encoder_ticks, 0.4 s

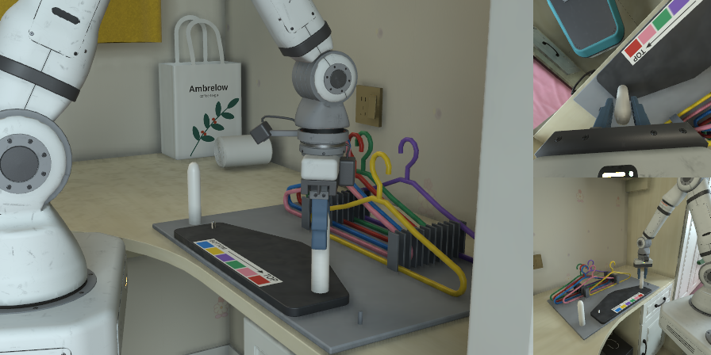R joints -15 19 128 0 33 -148, 443 102 107, -1 0 -100, 30 95 -1, 31. Torso joints 446. Base. Camera 225 -839 413, 14 96 -22, 99 -15 0
1877,2266,3506,2047,2426,370,31,446,0,0,2048

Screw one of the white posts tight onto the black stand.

1877,2267,3506,2047,2425,156,15,446,0,0,2048
